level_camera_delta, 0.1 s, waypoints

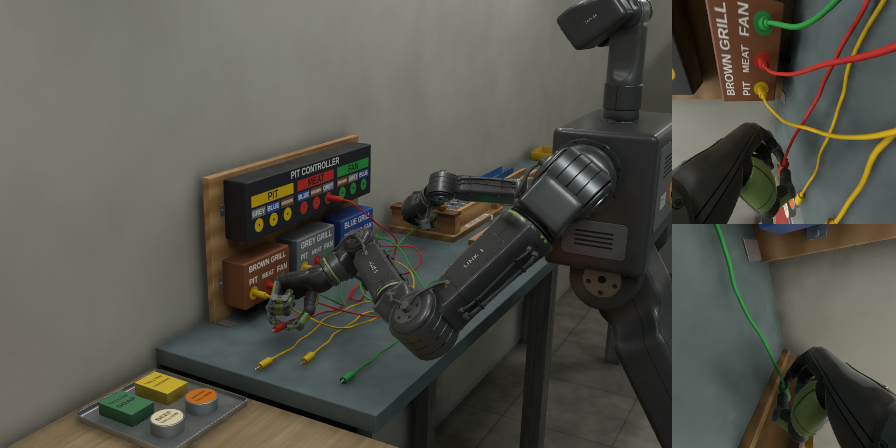R 239 609 2081, 36 71 61, -86 0 51, 2, tips 18 34 106, 18 58 108, 7 43 66, -10 40 59, -21 40 53. L -108 613 1391, -41 71 -58, 83 2 -56, 2, tips 17 -34 106, 18 -59 108, 7 -43 67, -9 -40 59, -21 -40 54. Base. Camera 653, 0 28 96, 100 0 0

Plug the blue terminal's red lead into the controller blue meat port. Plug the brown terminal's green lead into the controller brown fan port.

R493443474500480500498t500503498i501496498m500500498r500501499l500501499 L508449507499518500499t501495498i501505497m500500498r500499499l500499499 B500500500
